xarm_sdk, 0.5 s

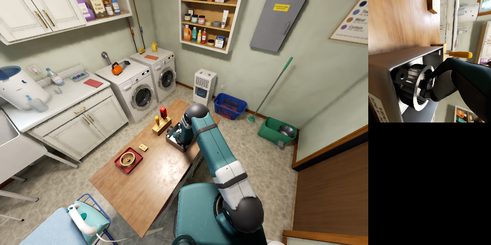R 587 242 74, 59 -28 -75, 33 94 -9, 15, tips 15 26 124, 15 67 126, 6 43 74. Base. Camera 16 178 955, 63 4 -78, 6 -100 0
arm.set_servo_cartesian([587.4, 241.9, 73.8, -173.3, 40.7, 164.9])
arm.set_gripper_position(129)
arm.move_thumb(15.4, 25.7, 124.3)
arm.move_index(15.3, 67.1, 125.8)
arm.move_middle(6.1, 43.4, 74.0)
base.move(0.0, 0.0, 0.0)

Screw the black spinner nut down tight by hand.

arm.set_servo_cartesian([589.2, 242.0, 74.6, -175.0, 23.2, 147.7])
arm.set_gripper_position(0)
arm.move_thumb(16.5, 44.5, 119.2)
arm.move_index(18.3, 47.8, 119.7)
arm.move_middle(6.2, 43.4, 69.3)
